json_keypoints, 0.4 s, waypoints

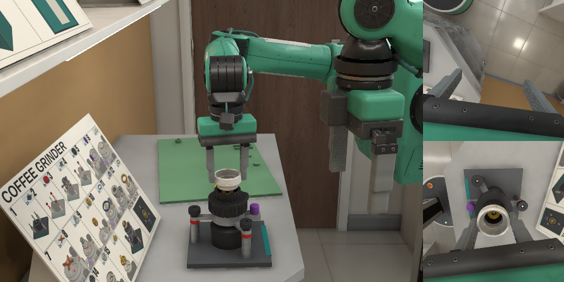R 527 167 1049, 0 0 -100, 100 2 0, 55. L 430 559 1201, 0 0 -100, 0 100 0, 110. Camera 674 1087 1457, -12 -93 -34, -99 13 -3
{"right": {"points": [526.9, 167.2, 1168.6, 489.3, 166.2, 1048.6, 564.5, 168.0, 1048.6]}, "left": {"points": [429.8, 558.3, 1321.0, 430.0, 623.7, 1201.2, 429.9, 493.7, 1200.8]}}

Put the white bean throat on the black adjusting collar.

{"right": {"points": [526.6, 166.5, 1158.0, 492.4, 165.7, 1038.0, 560.7, 167.3, 1038.0]}, "left": {"points": [429.8, 558.4, 1321.0, 429.9, 623.8, 1201.2, 429.8, 493.8, 1200.8]}}
